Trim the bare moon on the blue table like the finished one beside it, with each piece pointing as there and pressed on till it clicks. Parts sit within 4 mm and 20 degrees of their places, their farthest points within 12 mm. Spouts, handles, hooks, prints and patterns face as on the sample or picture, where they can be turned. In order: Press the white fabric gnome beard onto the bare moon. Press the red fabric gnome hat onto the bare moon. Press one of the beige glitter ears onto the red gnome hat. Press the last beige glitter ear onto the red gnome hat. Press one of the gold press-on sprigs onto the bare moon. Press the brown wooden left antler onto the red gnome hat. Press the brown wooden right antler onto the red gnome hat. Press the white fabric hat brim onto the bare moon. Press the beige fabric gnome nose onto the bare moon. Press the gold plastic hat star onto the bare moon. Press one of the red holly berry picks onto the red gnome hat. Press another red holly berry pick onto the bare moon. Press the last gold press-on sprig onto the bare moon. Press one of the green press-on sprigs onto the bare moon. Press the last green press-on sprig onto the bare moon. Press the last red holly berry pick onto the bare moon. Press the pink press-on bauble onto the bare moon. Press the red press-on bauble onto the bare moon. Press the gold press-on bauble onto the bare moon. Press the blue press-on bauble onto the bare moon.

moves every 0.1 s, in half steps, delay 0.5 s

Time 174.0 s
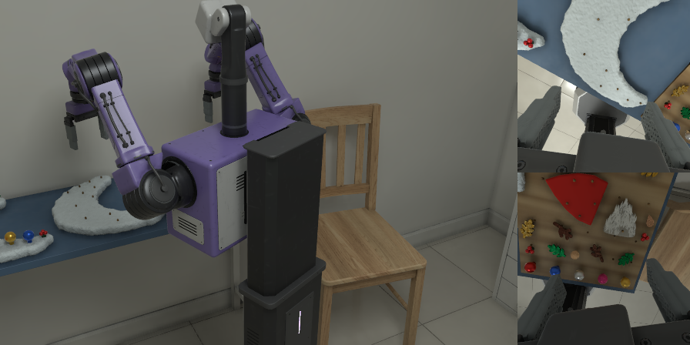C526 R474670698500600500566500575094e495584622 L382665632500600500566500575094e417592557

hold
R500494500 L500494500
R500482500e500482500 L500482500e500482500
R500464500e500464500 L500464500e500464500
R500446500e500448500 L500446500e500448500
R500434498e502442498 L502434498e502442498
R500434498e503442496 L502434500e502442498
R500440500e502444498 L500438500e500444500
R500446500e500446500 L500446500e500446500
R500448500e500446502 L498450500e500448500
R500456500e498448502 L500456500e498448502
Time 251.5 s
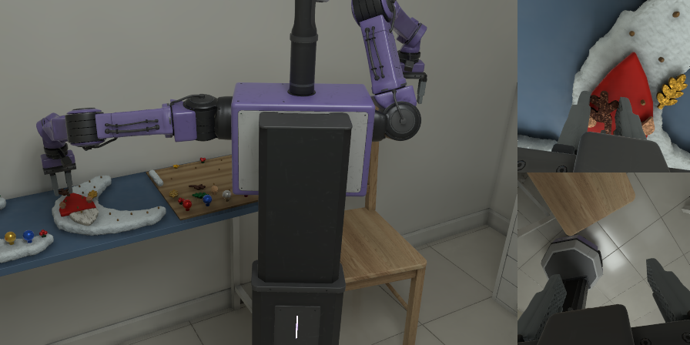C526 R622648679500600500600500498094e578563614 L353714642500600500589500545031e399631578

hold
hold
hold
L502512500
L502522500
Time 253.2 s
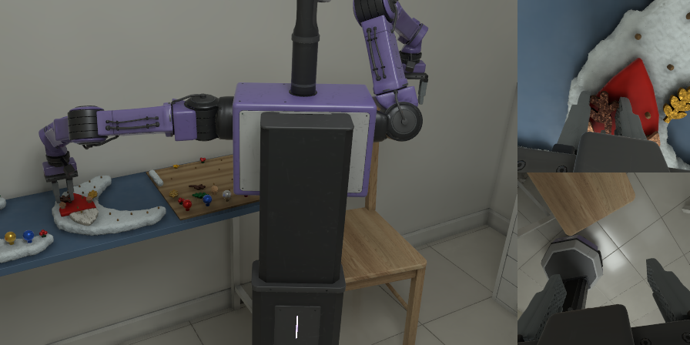C526 R622649679500600500600500498094e578563614 L353719642499600500589501546031e399631581

L500496500
L500476498
L506456501500502500500
L542446515500516500500
L584450531500532500500
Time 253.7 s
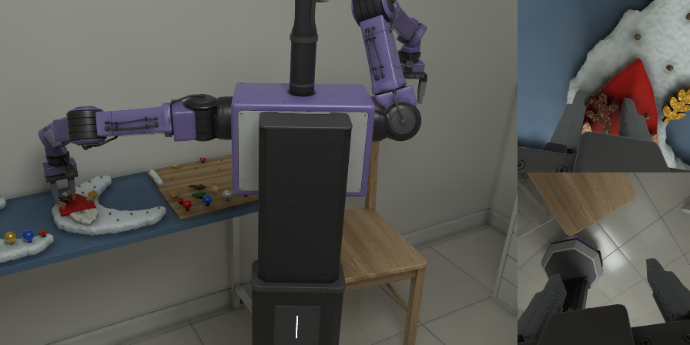C526 R622648679500600500600500498094e578563614 L353720643500600500589500546040e399631581

L624466548500552500500
L643480555500564500497
L651494556498576500500
L655500556498582498500
L655506556498590498500
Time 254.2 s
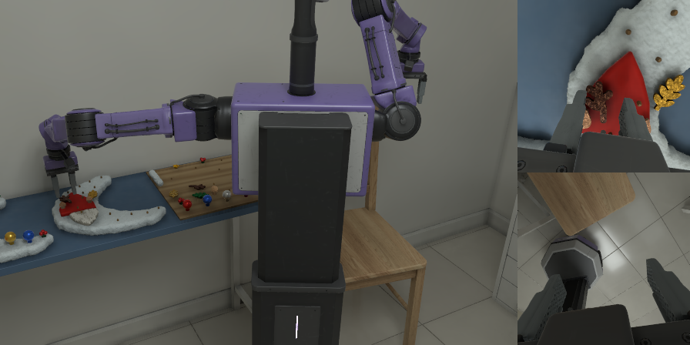C526 R622648679500600500600500498094e578563614 L358712644500600500592500540040e399631576

L655508556498594498500
L653508556500596498500
L653510556500596498500
L653512556500594498500
L653514556498590498500
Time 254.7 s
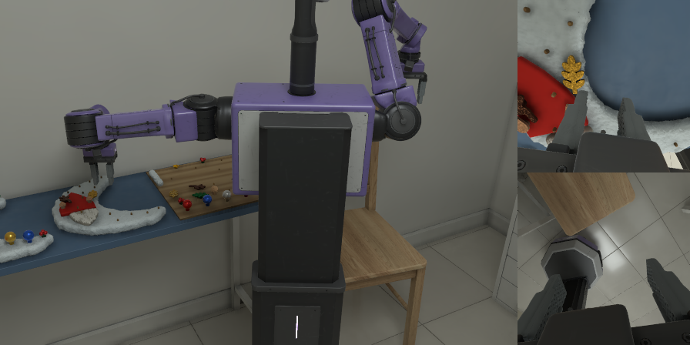C526 R622648679500600500600500498094e578563614 L389710656500600500599500488037e399630576

L653516556498584500500
L651518556500578500500
L650522554500568500500
L640524552500556498500
L615526542500536498500
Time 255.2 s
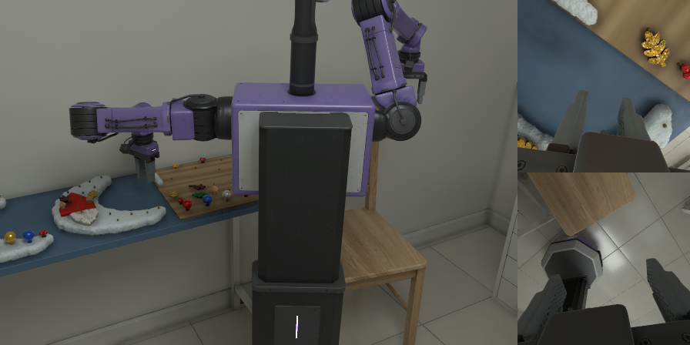C526 R622648679500600500600500498094e578563614 L421712667500600499569499428037e399630592

L584526531
L548520518
hold
hold
hold
